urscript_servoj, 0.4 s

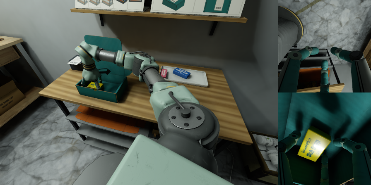R joints 74 52 -66 77 -141 114 60, 574 -406 23, 9 2 -100, -24 97 0, 74, tips 0 -70 147, 27 16 145, -28 17 146. L joints 100 52 -82 124 -126 119 81, 437 234 150, 17 0 -98, 63 77 11, 34, tips 0 25 146, 21 -13 147, -21 -12 146. Torso joints 280. Base. Head -60 43. Camera 68 -72 501, 37 -63 -68, -86 -50 0
servoj([1.2917, 0.9016, -1.1583, 1.3359, -2.4535, 1.9811, 1.0555]) # right
rq_move(122) # right
set_thumb([0.000, -0.070, 0.147]) # right
set_index([0.027, 0.016, 0.145]) # right
set_middle([-0.028, 0.017, 0.146]) # right
servoj([1.7425, 0.9096, -1.4313, 2.1577, -2.2051, 2.0783, 1.4183]) # left
rq_move(194) # left
set_thumb([0.000, 0.025, 0.146]) # left
set_index([0.021, -0.013, 0.147]) # left
set_middle([-0.021, -0.012, 0.146]) # left
set_torso([0.280])
set_base([0.000, 0.000, 0.0000])
set_head([-1.0415, 0.7507])

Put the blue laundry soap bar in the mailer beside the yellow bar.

servoj([1.2965, 0.9025, -1.1598, 1.3369, -2.4535, 1.9860, 1.0538]) # right
rq_move(106) # right
set_thumb([0.000, -0.069, 0.146]) # right
set_index([0.035, 0.019, 0.147]) # right
set_middle([-0.034, 0.020, 0.146]) # right
rq_move(195) # left
set_middle([-0.022, -0.013, 0.146]) # left
set_base([0.000, 0.000, 0.0001])
